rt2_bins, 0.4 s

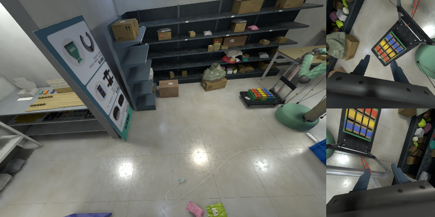R 519 -261 861, 40 0 -91, 91 0 40, 60. L 517 -61 862, 41 0 -91, -91 -1 -41, 60. Base. Camera -66 2615 1937, 63 -28 -72, -49 -87 -9

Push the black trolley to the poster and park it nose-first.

0 128 128 128 128 128 128 117 128 127 128 128 128 128 117 101 68 153
